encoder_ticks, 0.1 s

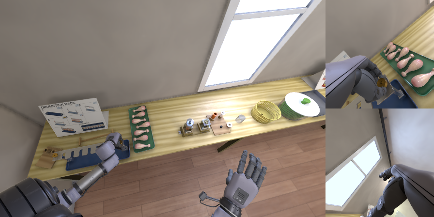R joints -25 3 138 164 14 -164, 447 -165 519, 89 -5 -45, 46 1 89, 96, tips 15 -12 123, 26 105 124, 5 106 125, -16 106 122, -40 102 103. L joints -33 20 107 -17 -52 64, 275 431 196, -2 0 -100, -75 -66 1, 17, tips 15 -30 124, 22 -64 125, 5 -61 124, -11 -40 59, -27 -39 53. Torso joints 783. Base. Camera 218 38 1043, 45 30 -84, 55 -83 0
1768,2084,3616,3912,2206,186,96,15,-12,123,26,105,124,5,106,125,-16,106,122,-40,102,103,1669,2281,3260,1859,1460,2775,17,15,-30,124,22,-64,125,5,-61,124,-11,-40,59,-27,-39,53,783,0,0,2048

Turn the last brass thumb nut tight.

1768,2083,3616,3910,2207,187,96,15,-12,123,26,105,124,5,106,125,-16,106,122,-40,102,103,1613,2391,3268,2053,1643,2514,2,18,-59,112,20,-45,118,5,-48,118,-11,-41,57,-27,-39,52,783,0,0,2048
